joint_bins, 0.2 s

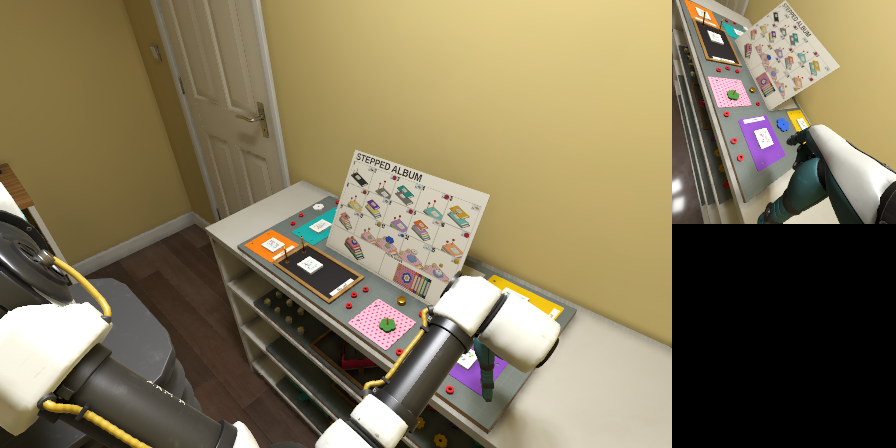R joints 21 41 88 60 -76 -35, 510 -420 967, 3 -2 -100, 83 55 1, 72, tips 15 -12 123, 15 106 124, 6 44 74, -10 40 66, -21 39 60. Torso joints 440. Base. Camera 58 -586 1558, 56 62 -56, 70 -71 -8

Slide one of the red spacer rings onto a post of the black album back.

135 114 121 123 118 114 191 128 128 128 128 128 128 128 128 128 128 128 128 128 128 128 128 128 128 128
